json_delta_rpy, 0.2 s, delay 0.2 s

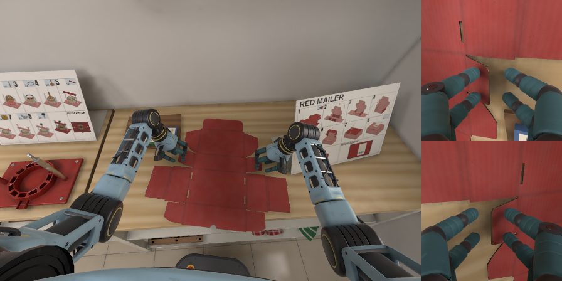R 501 -160 37, 0 35 -94, 1 94 35, 31, tips 19 -24 131, 19 23 131, -19 23 131, -19 -24 132. L 507 179 37, -1 -35 -94, 1 94 -35, 29, tips 18 23 131, 19 -22 131, -19 -23 131, -19 23 131. Base. Head 6 54. Camera 126 7 689, 58 6 -81, 10 -99 0

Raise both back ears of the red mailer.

{"right": {"position": {"x": 0.1, "y": 15.7, "z": 18.2}, "rotation": {"roll": 3.3, "pitch": 0.0, "yaw": 0.0}}, "left": {"position": {"x": -0.6, "y": -16.4, "z": 18.4}, "rotation": {"roll": -3.2, "pitch": 0.1, "yaw": 0.0}}}
